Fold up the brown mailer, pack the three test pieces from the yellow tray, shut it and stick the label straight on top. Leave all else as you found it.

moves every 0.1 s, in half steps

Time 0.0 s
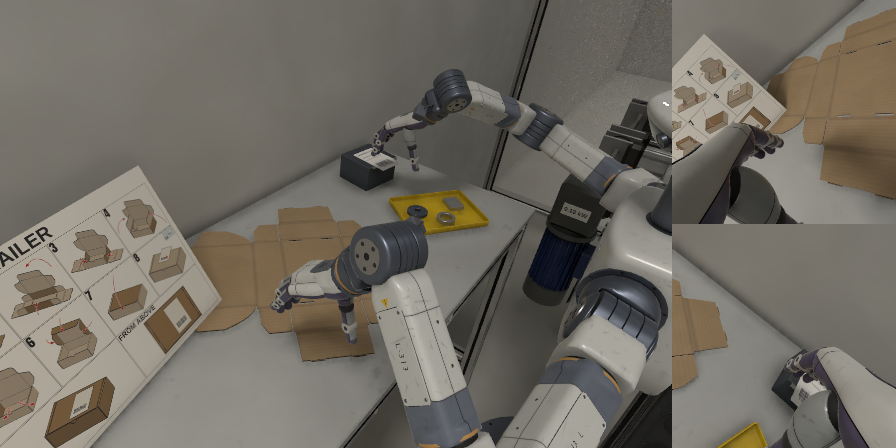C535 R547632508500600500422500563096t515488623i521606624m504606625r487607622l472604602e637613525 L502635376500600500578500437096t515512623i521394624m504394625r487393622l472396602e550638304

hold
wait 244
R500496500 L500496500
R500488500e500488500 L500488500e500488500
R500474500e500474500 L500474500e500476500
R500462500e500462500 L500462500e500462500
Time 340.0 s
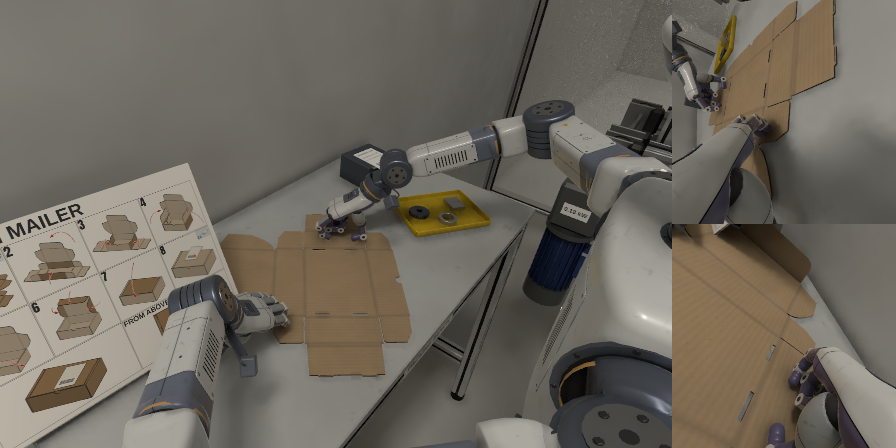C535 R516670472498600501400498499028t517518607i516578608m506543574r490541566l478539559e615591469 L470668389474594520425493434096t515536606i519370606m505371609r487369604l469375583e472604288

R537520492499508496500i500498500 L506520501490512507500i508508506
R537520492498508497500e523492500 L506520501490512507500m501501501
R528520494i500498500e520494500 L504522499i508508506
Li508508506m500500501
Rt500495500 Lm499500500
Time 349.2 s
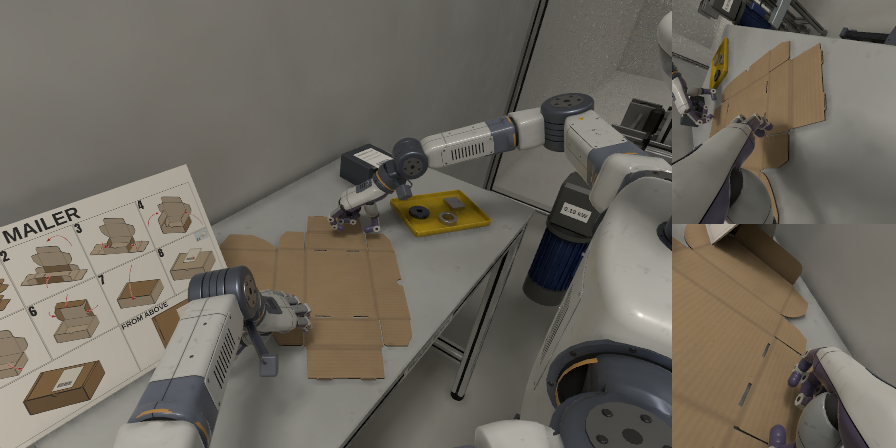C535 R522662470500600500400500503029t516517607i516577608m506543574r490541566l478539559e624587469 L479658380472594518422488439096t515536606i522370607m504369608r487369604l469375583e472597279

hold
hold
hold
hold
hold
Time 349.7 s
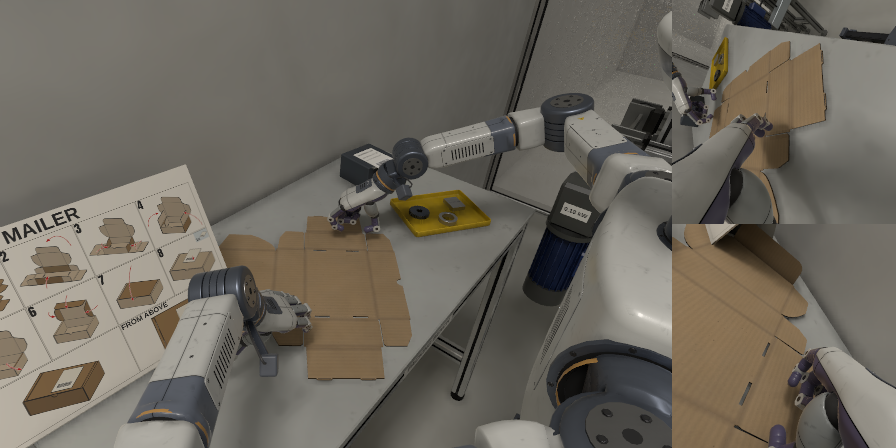C535 R522662470500600500400500503029t516517607i516577608m506543574r490541566l478539559e624587469 L479658380472594518422488439096t515536606i522370607m504369608r487369604l469375583e472597279

hold
hold
hold
hold
hold
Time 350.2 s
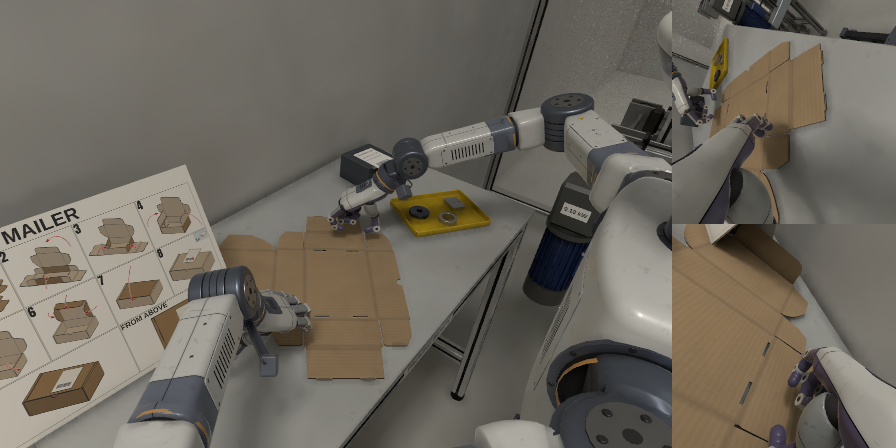C535 R522662470500600500400500503029t516517607i516577608m506543574r490541566l478539559e624587469 L479658380472594518422488439096t515536606i522370607m504369608r487369604l469375583e472597279

hold
hold
hold
hold
hold
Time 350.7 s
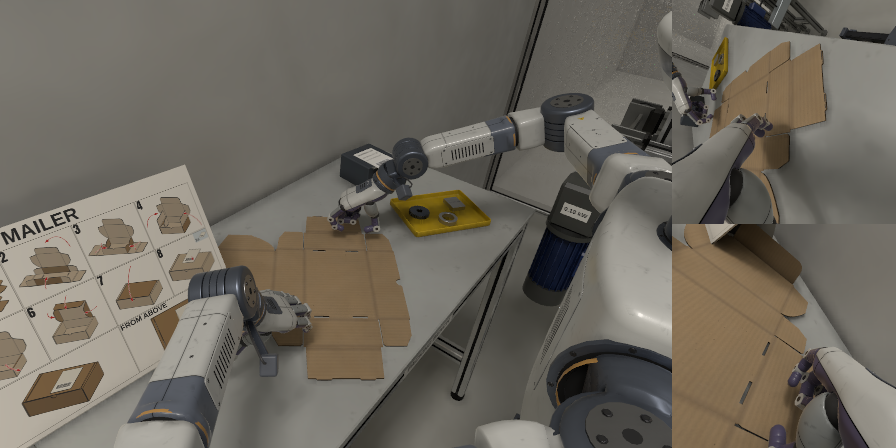C535 R522662470500600500400500503029t516517607i516577608m506543574r490541566l478539559e624587469 L479658380472594518422488439096t515536606i522370607m504369608r487369604l469375583e472597279

hold
hold
hold
hold
hold
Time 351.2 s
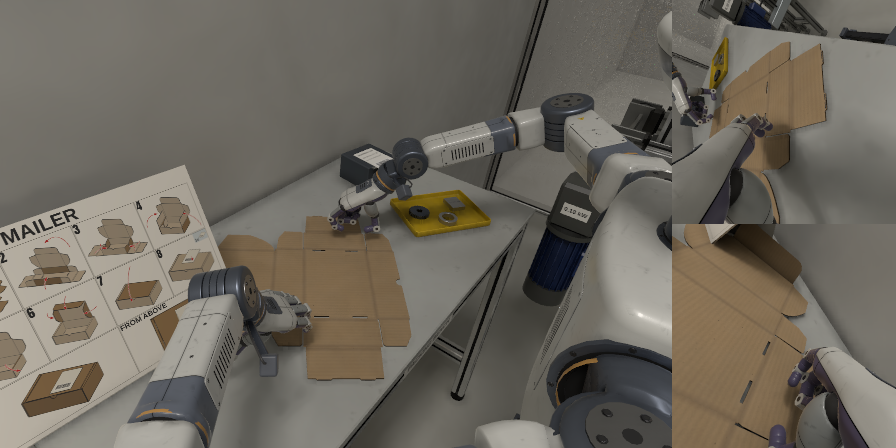C535 R522662470500600500400500503029t516517607i516577608m506543574r490541566l478539559e624587469 L479658380472594518422488439096t515536606i522370607m504369608r487369604l469375583e472597279

hold
hold
hold
hold
hold
hold
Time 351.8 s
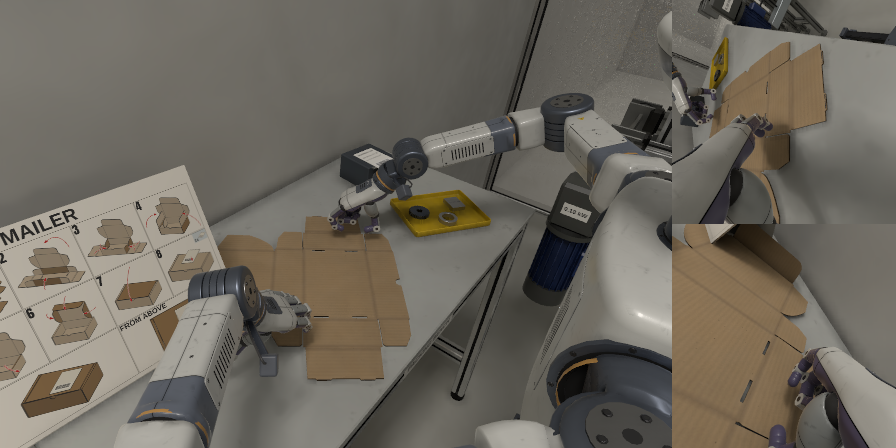C535 R522662470500600500400500503029t516517607i516577608m506543574r490541566l478539559e624587469 L479658380472594518422488439096t515536606i522370607m504369608r487369604l469375583e472597279

hold
hold
hold
hold
hold
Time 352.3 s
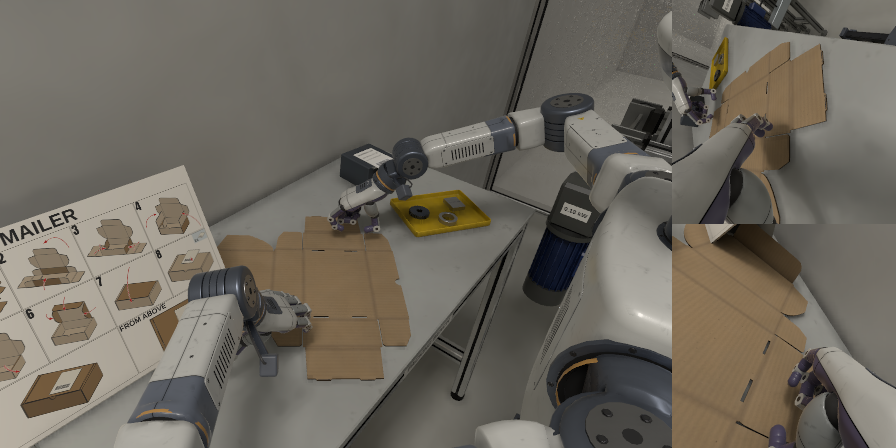C535 R522662470500600500400500503029t516517607i516577608m506543574r490541566l478539559e624587469 L479658380472594518422488439096t515536606i522370607m504369608r487369604l469375583e472597279

hold
hold
hold
hold
hold
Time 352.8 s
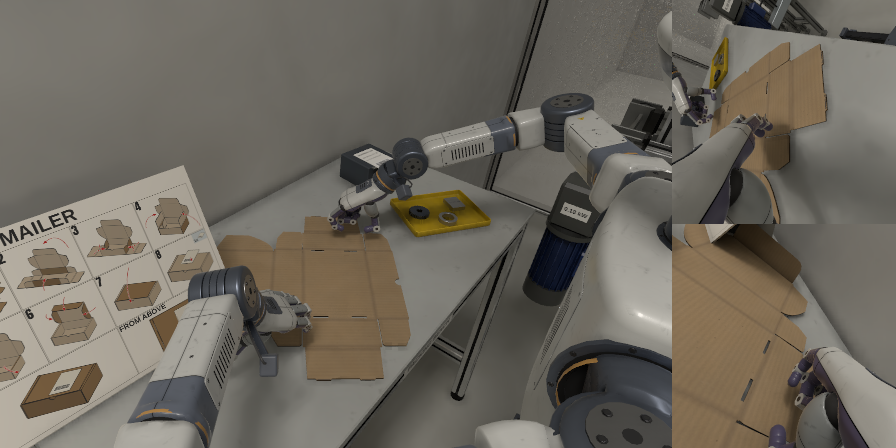C535 R522662470500600500400500503029t516517607i516577608m506543574r490541566l478539559e624587469 L479658380472594518422488439096t515536606i522370607m504369608r487369604l469375583e472597279

hold
hold
hold
hold
hold
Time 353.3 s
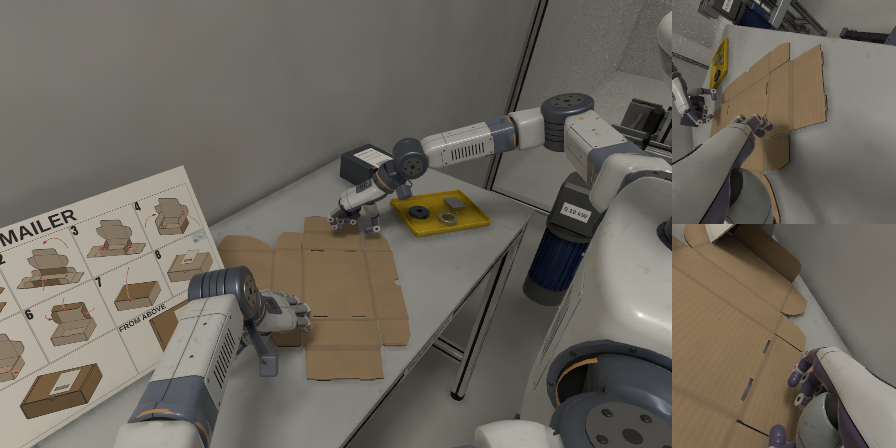C535 R522662470500600500400500503029t516517607i516577608m506543574r490541566l478539559e624587469 L479658380472594518422488439096t515536606i522370607m504369608r487369604l469375583e472597279

hold
hold
hold
hold
hold
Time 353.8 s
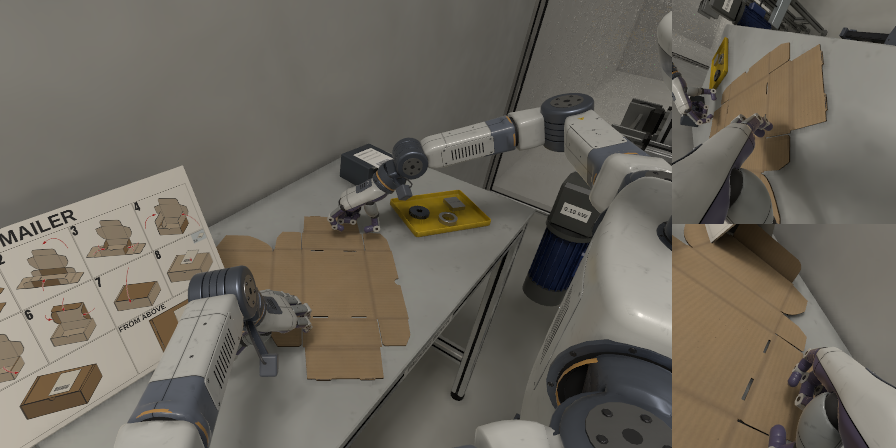C535 R522662470500600500400500503029t516517607i516577608m506543574r490541566l478539559e624587469 L479658380472594518422488439096t515536606i522370607m504369608r487369604l469375583e472597279

hold
hold
hold
hold
hold
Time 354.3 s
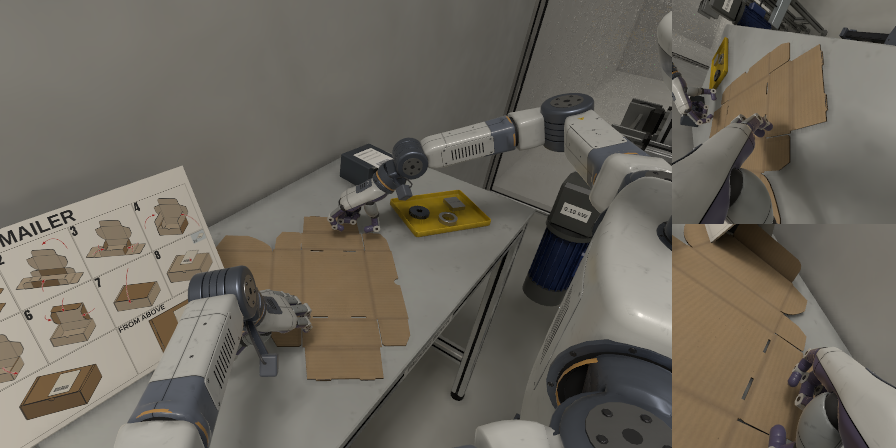C535 R522662470500600500400500503029t516517607i516577608m506543574r490541566l478539559e624587469 L479658380472594518422488439096t515536606i522370607m504369608r487369604l469375583e472597279

hold
hold
hold
hold
hold
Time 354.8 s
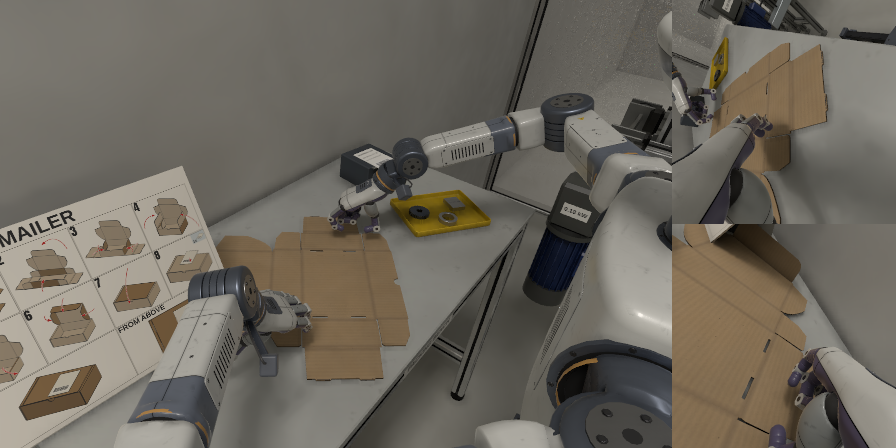C535 R522662470500600500400500503029t516517607i516577608m506543574r490541566l478539559e624587469 L479658380472594518422488439096t515536606i522370607m504369608r487369604l469375583e472597279

hold
hold
hold
hold
hold
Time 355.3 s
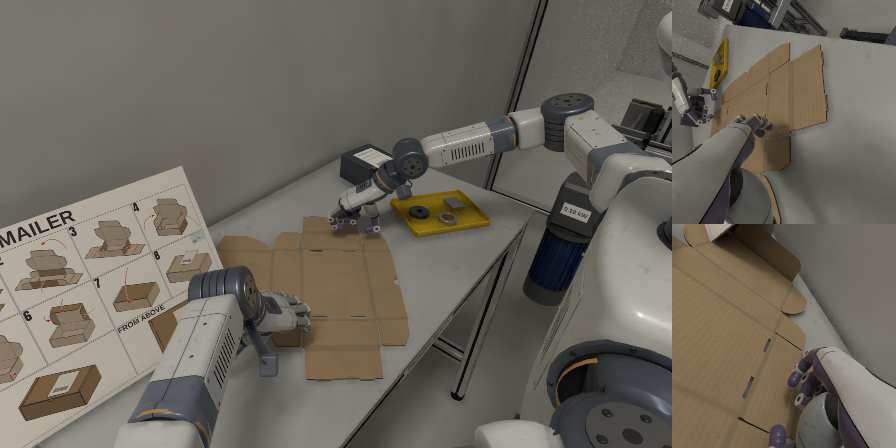C535 R522662470500600500400500503029t516517607i516577608m506543574r490541566l478539559e624587469 L479658380472594518422488439096t515536606i522370607m504369608r487369604l469375583e472597279

hold
hold
hold
hold
hold
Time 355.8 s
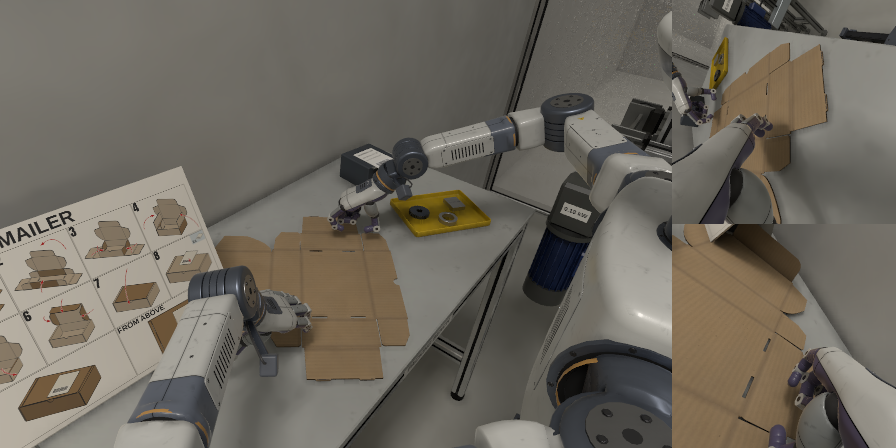C535 R522662470500600500400500503029t516517607i516577608m506543574r490541566l478539559e624587469 L479658380472594518422488439096t515536606i522370607m504369608r487369604l469375583e472597279

hold
hold
hold
hold
hold
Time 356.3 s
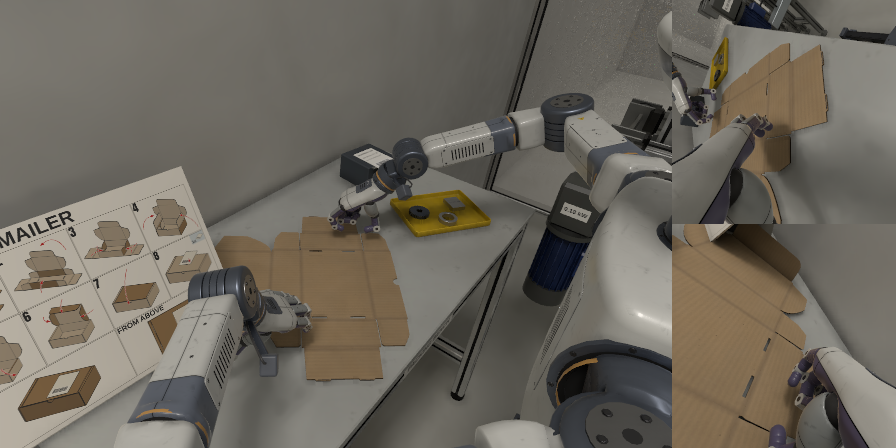C535 R522662470500600500400500503029t516517607i516577608m506543574r490541566l478539559e624587469 L479658380472594518422488439096t515536606i522370607m504369608r487369604l469375583e472597279

hold
hold
hold
hold
hold
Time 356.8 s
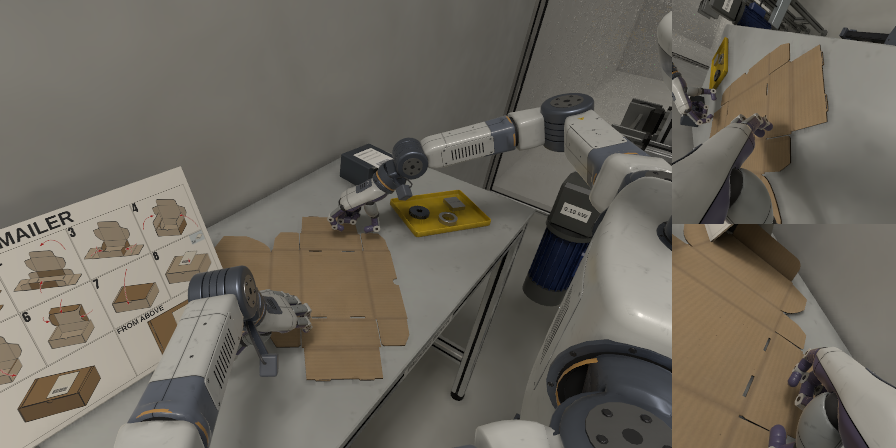C535 R522662470500600500400500503029t516517607i516577608m506543574r490541566l478539559e624587469 L479658380472594518422488439096t515536606i522370607m504369608r487369604l469375583e472597279

hold
hold
hold
hold
hold
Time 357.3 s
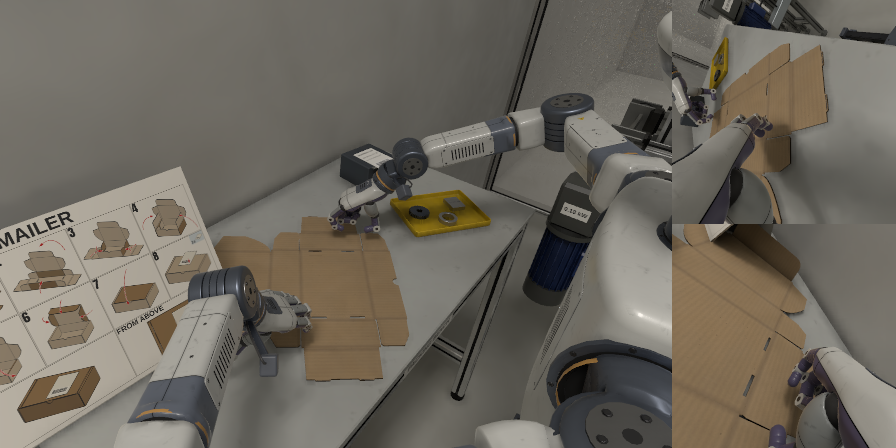C535 R522662470500600500400500503029t516517607i516577608m506543574r490541566l478539559e624587469 L479658380472594518422488439096t515536606i522370607m504369608r487369604l469375583e472597279

hold
hold
hold
hold
hold
hold
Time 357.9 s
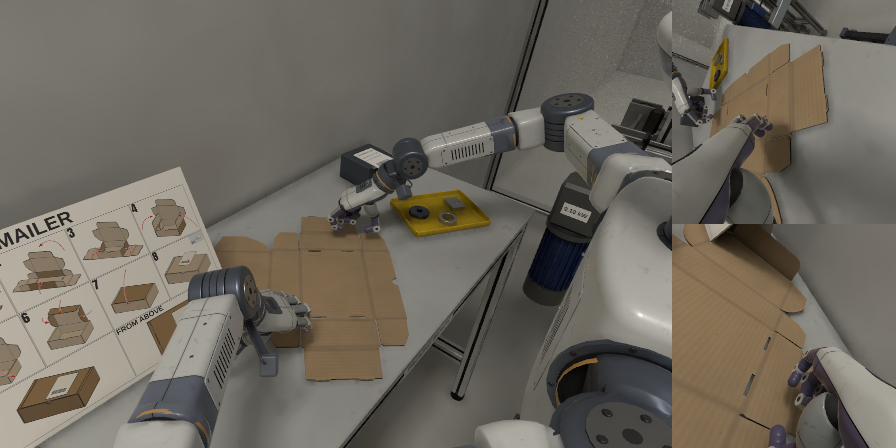C535 R522662470500600500400500503029t516517607i516577608m506543574r490541566l478539559e624587469 L479658380472594518422488439096t515536606i522370607m504369608r487369604l469375583e472597279

hold
hold
hold
hold
hold
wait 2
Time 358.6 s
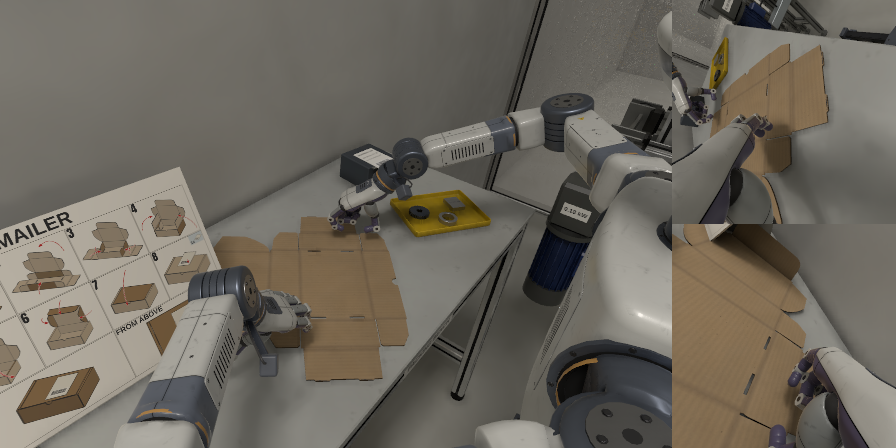C535 R522662470500600500400500503029t516517607i516577608m506543574r490541566l478539559e624587469 L479658380472594518422488439096t515536606i522370607m504369608r487369604l469375583e472597279

hold
hold
hold
hold
hold
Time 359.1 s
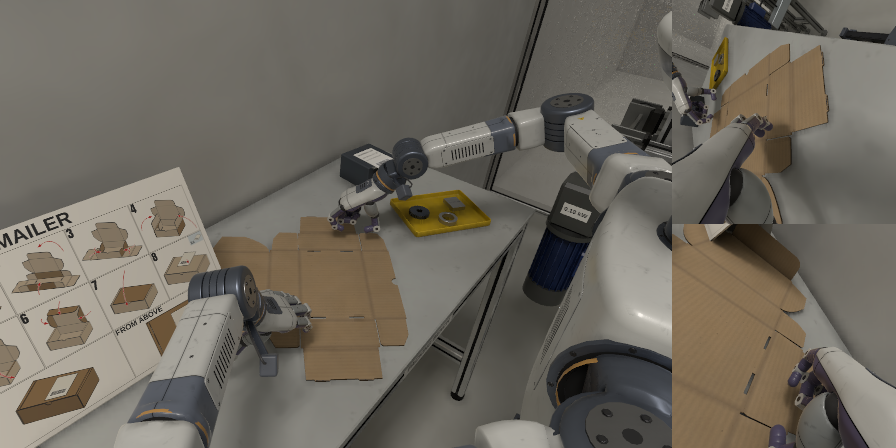C535 R522662470500600500400500503029t516517607i516577608m506543574r490541566l478539559e624587469 L479658380472594518422488439096t515536606i522370607m504369608r487369604l469375583e472597279

hold
hold
hold
hold
hold
hold
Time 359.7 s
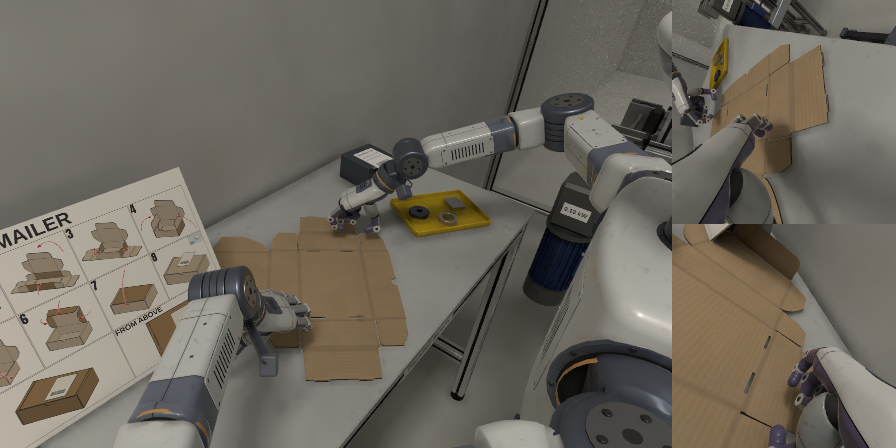C535 R522662470500600500400500503029t516517607i516577608m506543574r490541566l478539559e624587469 L479658380472594518422488439096t515536606i522370607m504369608r487369604l469375583e472597279

hold
hold
hold
hold
hold
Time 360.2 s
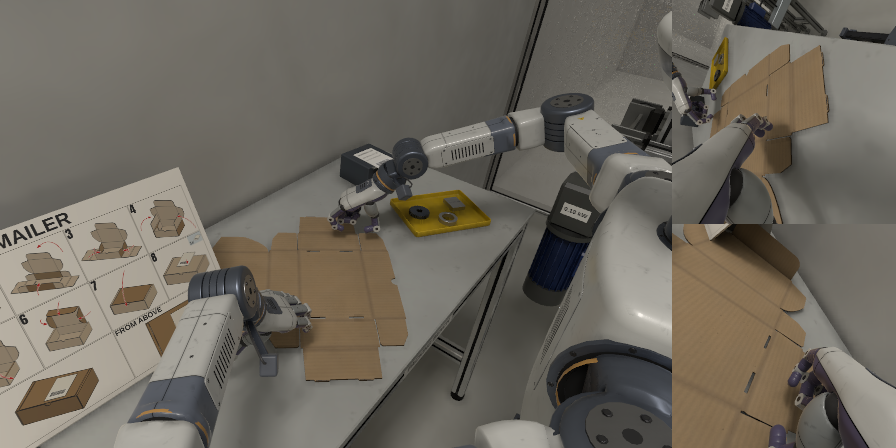C535 R522662470500600500400500503029t516517607i516577608m506543574r490541566l478539559e624587469 L479658380472594518422488439096t515536606i522370607m504369608r487369604l469375583e472597279

hold
hold
hold
hold
hold
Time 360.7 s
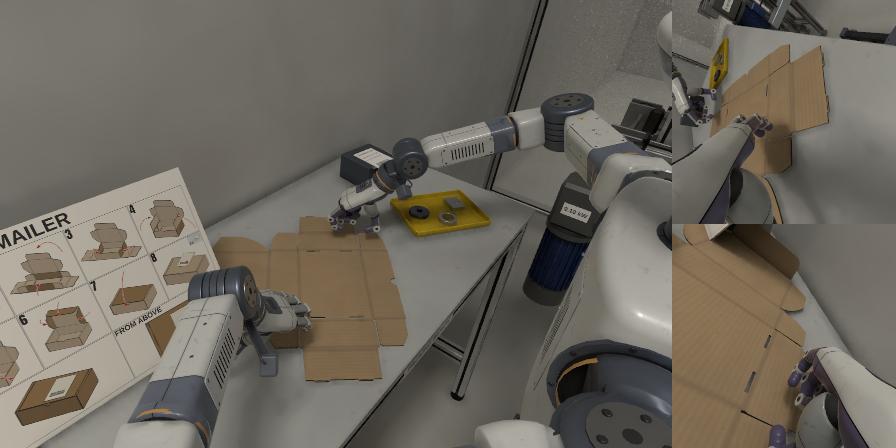C535 R522662470500600500400500503029t516517607i516577608m506543574r490541566l478539559e624587469 L479658380472594518422488439096t515536606i522370607m504369608r487369604l469375583e472597279

hold
hold
hold
hold
hold
hold
